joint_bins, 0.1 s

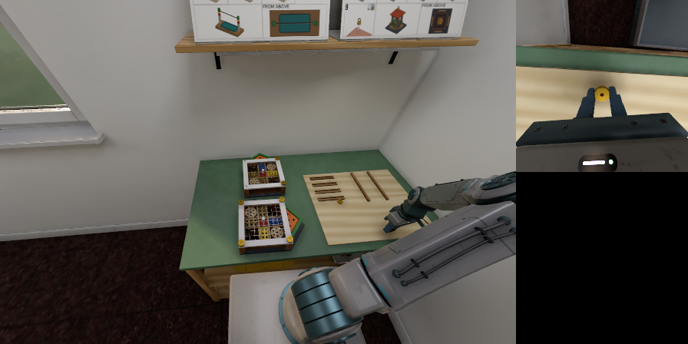R joints 79 50 27 101 -35 37 -42, 324 -450 46, 1 0 -100, -17 99 -1, 23. Torso joints 560. Base. Camera 3 143 773, 69 -5 -72, -7 -100 0

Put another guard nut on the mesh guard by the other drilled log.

128 123 135 138 123 127 116 31 128 128 128 128
